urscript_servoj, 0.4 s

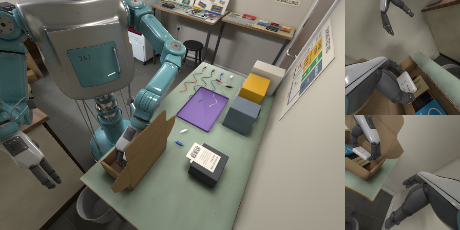R joints 36 20 0 112 30 -104 -2, 518 -279 152, 0 0 -100, 97 25 0, 96, tips 15 -12 123, 21 106 124, 4 106 125. L joints 81 10 -83 66 84 -51 -14, 558 -46 83, -1 0 -100, -40 91 1, 57, tips 15 -11 124, 21 -82 125, 4 -83 125. Torso joints 329. Base. Camera 876 -109 644, -53 41 -74, 55 83 7
servoj([0.6342, 0.3553, 0.0023, 1.9609, 0.5154, -1.8105, -0.0287]) # right
rq_move(0) # right
set_thumb([0.015, -0.012, 0.123]) # right
set_index([0.021, 0.106, 0.124]) # right
set_middle([0.004, 0.106, 0.125]) # right
servoj([1.4081, 0.1818, -1.4570, 1.1528, 1.4580, -0.8985, -0.2460]) # left
rq_move(104) # left
set_thumb([0.015, -0.011, 0.124]) # left
set_index([0.021, -0.082, 0.125]) # left
set_middle([0.004, -0.083, 0.125]) # left
set_torso([0.329])
set_base([0.000, 0.000, 0.0000])

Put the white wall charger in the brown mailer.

servoj([1.3254, 0.1616, -1.4652, 1.0887, 1.4272, -0.8256, -0.3077]) # left
rq_move(144) # left
set_thumb([0.016, -0.027, 0.122]) # left
set_index([0.021, -0.072, 0.124]) # left
set_middle([0.004, -0.076, 0.124]) # left
set_base([0.000, 0.000, -0.0001])
